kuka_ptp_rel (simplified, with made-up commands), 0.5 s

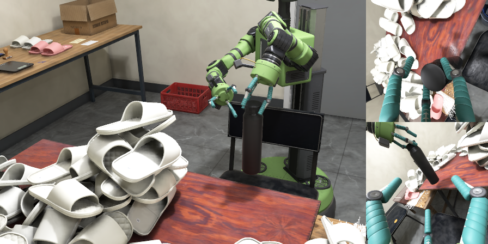R joints 65 -11 -74 68 -89 10 -31, 492 353 199, 21 98 0, 98 -21 0, 102. L joints 132 13 107 63 73 62 -83, 540 626 310, 58 26 -77, 2 -95 -31, 61. Torso joints 550. Camera 1076 1669 826, -26 -86 -43, -95 31 -6

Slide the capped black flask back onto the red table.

R: PTP_REL {A1 -0.01, A2 0.07, A3 0.01, A4 0.08, A5 0.00, A6 -0.01, A7 0.01}
R: GRIP(102.0)
L: PTP_REL {A1 -6.73, A2 4.51, A3 -0.31, A4 -4.97, A5 1.33, A6 -4.98, A7 8.43}
L: GRIP(47.9)
